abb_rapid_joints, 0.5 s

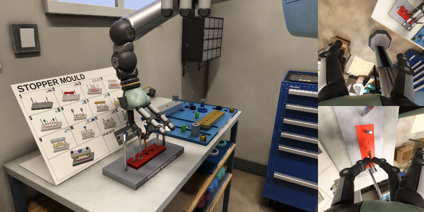R joints 80 11 -110 68 -67 17 -5, 508 -39 99, -27 14 -95, -85 43 31, 3, tips 0 -12 145, 23 99 133, 0 10 147, -23 100 132. L joints 151 50 -125 136 -74 36 -100, 373 241 446, 0 0 -100, 0 -100 0, 126, tips 0 76 145, 23 -74 147, 0 -74 147, -23 -74 147. Torso joints 928. Base. Camera 355 640 418, 15 -94 -31, -99 -15 1
T_ROB_R: MoveAbsJ [80.3,11.3,-110.0,68.1,-67.5,16.7,-5.3], vmax, fine, tool0;
T_ROB_R: g_MoveTo 3.4;
T_ROB_R: Set_thumb [0.0,-11.5,145.1];
T_ROB_R: Set_index [23.0,98.6,132.6];
T_ROB_R: Set_middle [0.0,9.6,146.7];
T_ROB_R: Set_ring [-23.0,99.9,131.7];
T_ROB_L: MoveAbsJ [151.0,49.8,-125.2,136.1,-74.0,35.6,-100.5], vmax, fine, tool0;
T_ROB_L: g_MoveTo 126.1;
T_ROB_L: Set_thumb [0.0,75.7,144.9];
T_ROB_L: Set_index [23.0,-74.0,146.6];
T_ROB_L: Set_middle [0.0,-74.0,146.6];
T_ROB_L: Set_ring [-23.0,-74.0,146.6];
Set_torso [928.4];
Set_base [0.0,0.0,0.0];

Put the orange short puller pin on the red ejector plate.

T_ROB_R: MoveAbsJ [79.7,11.3,-110.2,68.0,-67.1,16.3,-5.5], vmax, fine, tool0;
T_ROB_R: g_MoveTo 0.0;
T_ROB_R: Set_thumb [0.0,-10.1,144.5];
T_ROB_R: Set_index [23.0,98.5,131.9];
T_ROB_R: Set_middle [0.0,8.1,146.1];
T_ROB_R: Set_ring [-23.0,99.4,132.3];
Set_base [0.1,0.2,0.0];
